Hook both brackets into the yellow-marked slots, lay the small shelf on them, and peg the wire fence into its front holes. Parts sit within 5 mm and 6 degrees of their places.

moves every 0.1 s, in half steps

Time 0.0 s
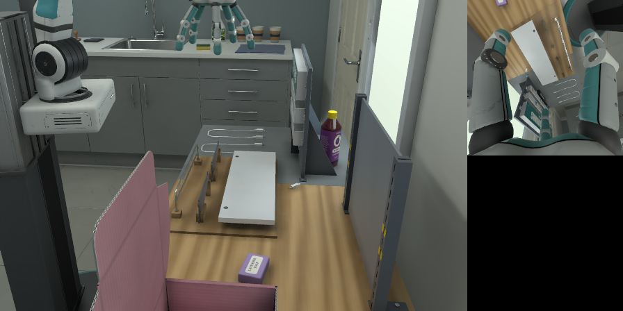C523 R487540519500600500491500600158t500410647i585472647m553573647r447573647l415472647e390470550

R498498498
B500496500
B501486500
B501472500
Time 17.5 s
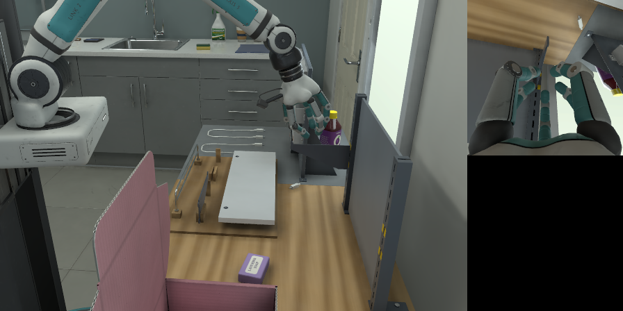C523 R548595518538592501571470564038t500473646i526492646m516522647r484522647l474491647e436486507

R437474509503536505500
R435488503501536506500
R434500499501536506500
R434508495501538504500
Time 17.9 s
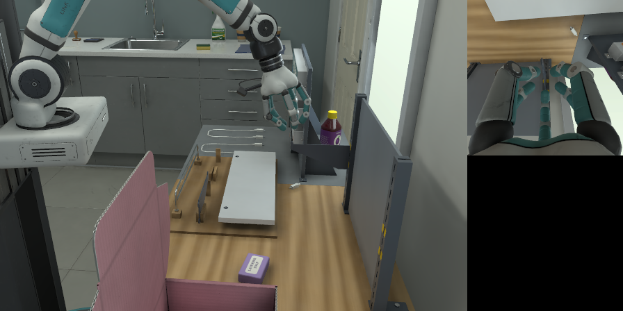C523 R534592519534594493586472542038t500473646i526492646m516522647r484522647l474491647e427480508

R431518494499538504500
R431524492497536505500
R433526491497536505500
R433528491499538504500
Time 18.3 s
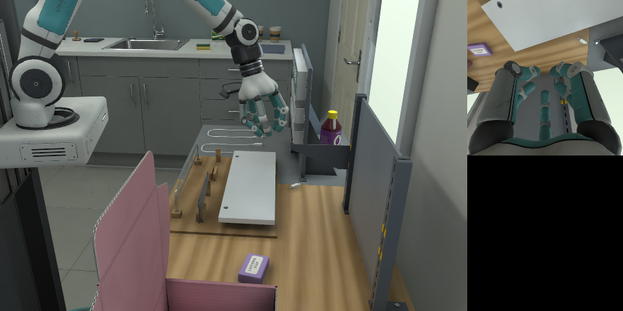C523 R519597517528595483595475517038t500473646i526492646m516522647r484522647l474491647e422477509

R435530493498538502500
R437532493496538503500
R440532494497536505500
R442532494499536504500
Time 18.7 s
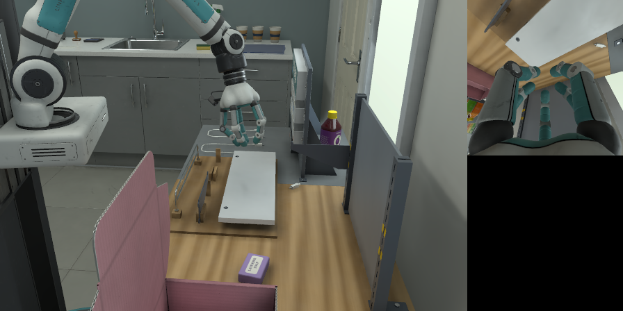C523 R506604516519595474597477490038t500473646i526492646m516522647r484522647l474491647e420477511

R442532496498538502500
R442532496498538502500
R442534498498536502500
R444534497498536502500
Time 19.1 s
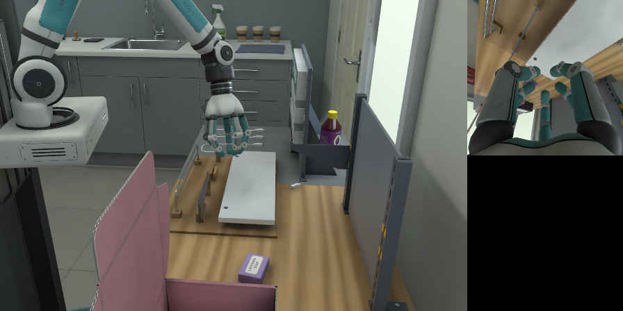C523 R493611516510594469591479464038t500473646i526492646m516522647r484522647l474491647e421478513

R446536495498536502500
R448538495498536502500
R454542493498530502500
R463542491500524502500
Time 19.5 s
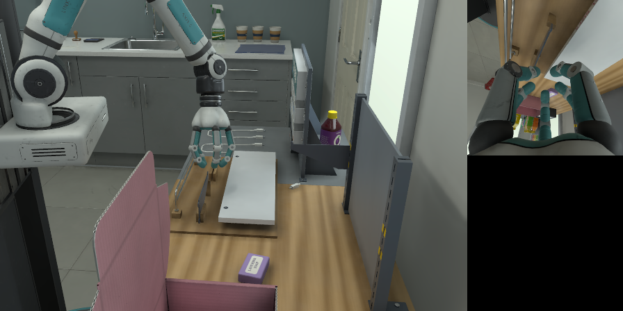C523 R482620515500594466579479442038t500473646i526492646m516522647r484522647l474491647e425480515

R477538488500514502500
R489528488500506500500
R496516491500502500500
hold
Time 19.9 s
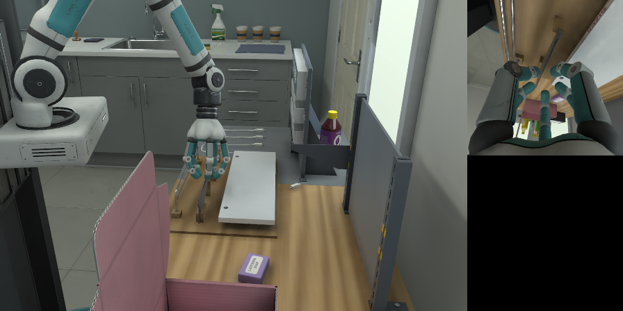C523 R479627513497594466575480437038t500473646i526492646m516522647r484522647l474491647e429482516

hold
hold
R498498498
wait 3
R499514494
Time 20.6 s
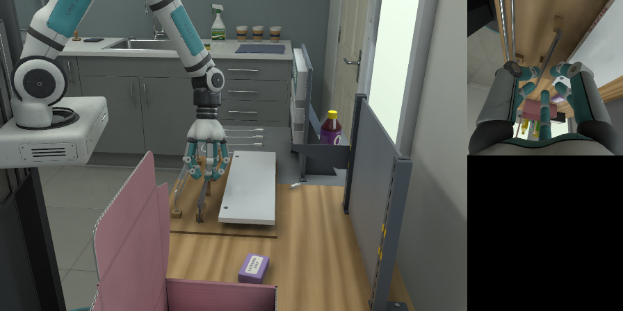C523 R479627513497594466575480437038t500473646i526492646m516522647r484522647l474491647e429482516

R500532490
R500538488
R498532488
R498526488
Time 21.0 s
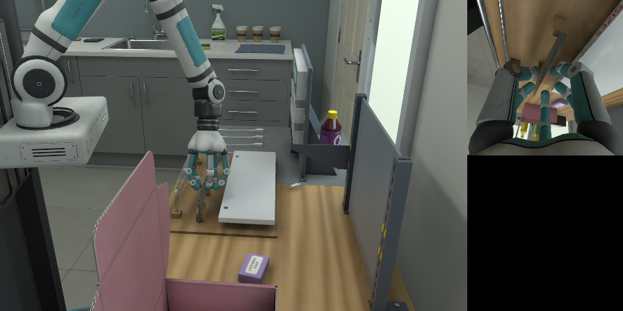C523 R479635511496594466575480437038t500473646i526492646m516522647r484522647l474491647e434486517

R496520489t500501500i499500500m499498500r501499500l502501500
R496510493t500504500i496501500m497495500r503496500l505502500
R497504496t500504500
Rt500504500i496501500m497495500r503496500l505502500
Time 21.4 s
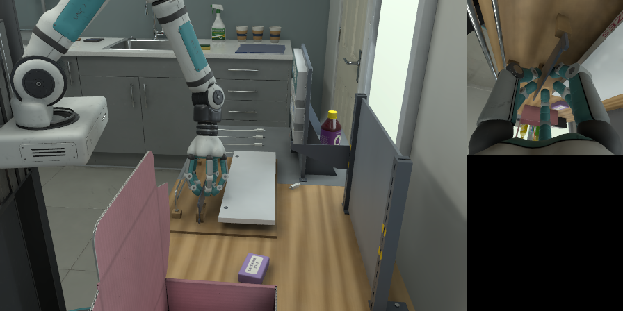C523 R479637510496594466575480437030t500477646i523492646m513518647r486519647l478493647e437488517

R496500499t500504501i496501501m496495500r503496500l505502500
R496498499t500504501i496501501m496495500r503496500l505501500
Rt500505500i495502500m496495500r503496500l505501500
Rt500506500i494502500m496495500r503495500l505502500
